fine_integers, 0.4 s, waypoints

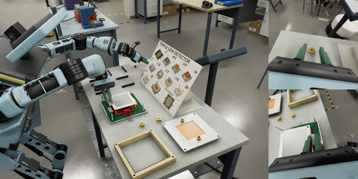R 498 -48 72, 19 -68 -71, -96 -28 0, 10. L 782 408 63, 78 15 -60, 19 -98 0, 42. Base. Camera 554 -1004 749, 7 84 -54, 99 -12 -5
49777,-4849,7208,20344,-15327,8354,1030,78166,40771,6283,-27263,-2553,-13577,4234,0,0,0

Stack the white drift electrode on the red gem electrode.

49976,-4873,6008,20366,-15207,8397,0,78194,40674,6285,-27306,-2561,-13509,4234,-41,28,0
